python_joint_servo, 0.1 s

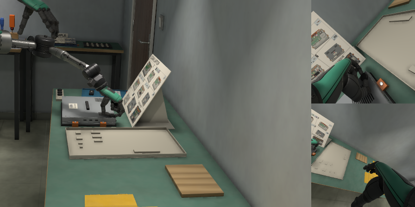R joints 7 136 41 107 121 -73 43, 438 -194 443, 0 0 -100, 100 0 0, 96, tips 15 -12 123, 21 106 124, 4 106 125, -13 107 122, -28 104 102. L joints 90 48 -92 87 55 -55 52, 643 226 38, 0 1 -100, -100 -2 0, 9, tips 22 -30 107, 17 -64 109, 6 -44 64, -10 -41 57, -21 -40 52. Torso joints 213. Base. Camera 906 -1664 658, -4 96 -27, 99 6 8
right.servo_j([0.130, 2.375, 0.707, 1.876, 2.117, -1.279, 0.752])
right.gripper.move(0.096)
right.move_thumb(0.015, -0.012, 0.123)
right.move_index(0.021, 0.106, 0.124)
right.move_middle(0.004, 0.106, 0.125)
right.move_ring(-0.013, 0.107, 0.122)
right.move_little(-0.028, 0.104, 0.102)
left.servo_j([1.568, 0.837, -1.612, 1.515, 0.959, -0.955, 0.913])
left.gripper.move(0.009)
left.move_thumb(0.022, -0.030, 0.107)
left.move_index(0.017, -0.064, 0.109)
left.move_middle(0.006, -0.044, 0.064)
left.move_ring(-0.010, -0.041, 0.057)
left.move_little(-0.021, -0.040, 0.052)
torso.move(0.213)
base.move(0.000, 0.000, 0.000)

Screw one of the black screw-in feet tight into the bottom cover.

right.servo_j([0.131, 2.373, 0.706, 1.877, 2.116, -1.279, 0.751])
left.servo_j([1.562, 0.868, -1.604, 1.439, 1.282, -0.771, 0.328])
left.gripper.move(0.000)
left.move_thumb(0.019, -0.052, 0.094)
left.move_index(0.022, -0.041, 0.094)
left.move_middle(0.006, -0.045, 0.062)
left.move_ring(-0.011, -0.042, 0.056)
left.move_little(-0.021, -0.041, 0.052)
